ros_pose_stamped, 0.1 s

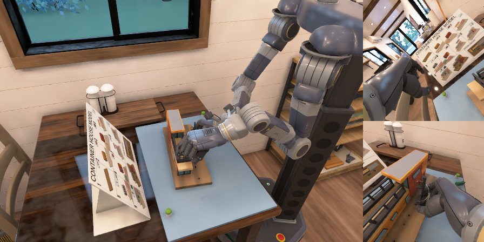R 429 94 82, 46 21 -86, 42 -91 1, 17, tips 17 24 124, 15 67 126, 7 45 65, -10 42 57, -22 41 52. L 444 368 245, 39 17 -91, -89 -20 -42, 27, tips 15 -18 124, 15 -75 125, 6 -44 74, -10 -40 66, -22 -39 59. Base. Camera 413 890 787, 8 -79 -61, -99 -10 1
right_pose: {position: {x: 0.4288, y: 0.0942, z: 0.0824}, orientation: {x: -0.942, y: -0.211, z: -0.255, w: 0.053}}
right_gripper: {position: 0.0166}
right_thumb: {thumb_x: 0.0167, thumb_y: 0.0244, thumb_z: 0.1245}
right_index: {index_x: 0.0154, index_y: 0.0673, index_z: 0.1256}
right_middle: {middle_x: 0.0065, middle_y: 0.0449, middle_z: 0.0646}
right_ring: {ring_x: -0.0100, ring_y: 0.0423, ring_z: 0.0574}
right_little: {little_x: -0.0220, little_y: 0.0415, little_z: 0.0520}
left_pose: {position: {x: 0.4439, y: 0.3680, z: 0.2453}, orientation: {x: -0.768, y: 0.602, z: -0.104, w: 0.189}}
left_gripper: {position: 0.0265}
left_thumb: {thumb_x: 0.0148, thumb_y: -0.0180, thumb_z: 0.1244}
left_index: {index_x: 0.0149, index_y: -0.0753, index_z: 0.1253}
left_middle: {middle_x: 0.0065, middle_y: -0.0437, middle_z: 0.0742}
left_ring: {ring_x: -0.0098, ring_y: -0.0402, ring_z: 0.0659}
left_little: {little_x: -0.0216, little_y: -0.0389, little_z: 0.0595}
base: {forward: 0.0000, left: 0.0000, turn_left: 0.000}

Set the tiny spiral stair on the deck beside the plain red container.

right_pose: {position: {x: 0.4442, y: 0.0814, z: 0.0778}, orientation: {x: -0.954, y: -0.149, z: -0.257, w: 0.035}}
right_gripper: {position: 0.0014}
right_thumb: {thumb_x: 0.0174, thumb_y: 0.0312, thumb_z: 0.1233}
right_index: {index_x: 0.0160, index_y: 0.0603, index_z: 0.1238}
right_middle: {middle_x: 0.0066, middle_y: 0.0449, middle_z: 0.0643}
right_ring: {ring_x: -0.0100, ring_y: 0.0424, ring_z: 0.0574}
right_little: {little_x: -0.0217, little_y: 0.0415, little_z: 0.0521}
left_pose: {position: {x: 0.4439, y: 0.3679, z: 0.2454}, orientation: {x: -0.768, y: 0.602, z: -0.104, w: 0.189}}
left_thumb: {thumb_x: 0.0142, thumb_y: -0.0177, thumb_z: 0.1244}
left_index: {index_x: 0.0155, index_y: -0.0760, index_z: 0.1252}
left_middle: {middle_x: 0.0065, middle_y: -0.0430, middle_z: 0.0738}
left_ring: {ring_x: -0.0098, ring_y: -0.0402, ring_z: 0.0657}
left_little: {little_x: -0.0214, little_y: -0.0389, little_z: 0.0595}
base: {forward: 0.0000, left: 0.0001, turn_left: 0.000}
